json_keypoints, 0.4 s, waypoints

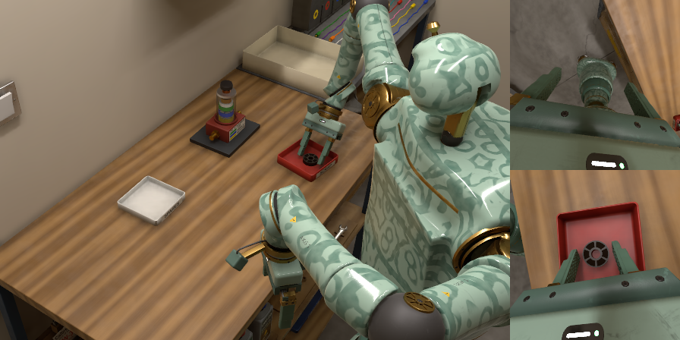R 122 -525 23, 43 39 -82, 67 -75 0, 57. L 399 101 237, 0 0 -100, 0 -100 0, 110. Base. Camera 628 762 1118, -20 -74 -64, -97 22 4
{"right": {"points": [70.4, -572.0, 121.0, 96.4, -496.8, 23.3, 147.4, -554.0, 23.0]}, "left": {"points": [399.1, 101.0, 356.8, 398.9, 36.0, 236.8, 398.9, 166.0, 236.8]}, "base": [0.0, 0.0, 0.000]}

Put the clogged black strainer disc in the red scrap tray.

{"right": {"points": [70.3, -573.0, 144.9, 96.3, -497.8, 47.1, 147.2, -555.0, 46.8]}, "left": {"points": [399.3, 101.1, 356.6, 399.2, 36.1, 236.6, 399.2, 166.1, 236.7]}, "base": [0.1, -0.1, 0.000]}
